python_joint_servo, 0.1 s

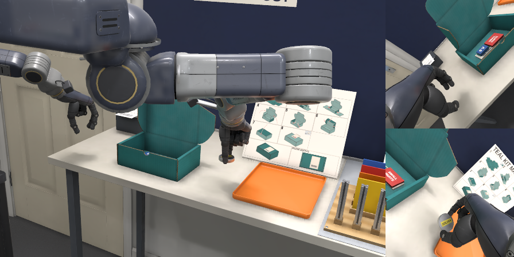R joints 63 92 -110 104 59 -41 48, 511 -250 902, 0 0 -100, 99 17 0, 24, tips 15 20 124, 16 72 125, 7 45 62, -10 43 56, -22 42 51. L joints 71 82 -107 123 41 -50 53, 441 201 914, 9 -1 -100, -96 26 -9, 34, tips 15 -22 125, 24 -71 125, 6 -71 125, -10 -40 66, -21 -39 60. Torso joints 572. Base. Camera -469 -616 1344, 85 41 -33, 45 -89 5
right.servo_j([1.094, 1.611, -1.917, 1.813, 1.025, -0.719, 0.846])
right.gripper.move(0.024)
right.move_thumb(0.015, 0.020, 0.124)
right.move_index(0.016, 0.072, 0.125)
right.move_middle(0.007, 0.045, 0.062)
right.move_ring(-0.010, 0.043, 0.056)
right.move_little(-0.022, 0.042, 0.051)
left.servo_j([1.246, 1.438, -1.868, 2.143, 0.707, -0.881, 0.933])
left.gripper.move(0.034)
left.move_thumb(0.015, -0.022, 0.125)
left.move_index(0.024, -0.071, 0.125)
left.move_middle(0.006, -0.071, 0.125)
left.move_ring(-0.010, -0.040, 0.066)
left.move_little(-0.021, -0.039, 0.060)
torso.move(0.572)
base.move(0.000, 0.000, 0.000)

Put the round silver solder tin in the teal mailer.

right.servo_j([0.999, 1.589, -1.854, 1.855, 0.917, -0.914, 1.101])
right.gripper.move(0.008)
right.move_thumb(0.016, 0.033, 0.122)
right.move_index(0.017, 0.060, 0.123)
right.move_middle(0.007, 0.044, 0.063)
left.move_thumb(0.015, -0.023, 0.125)
left.move_little(-0.022, -0.039, 0.060)
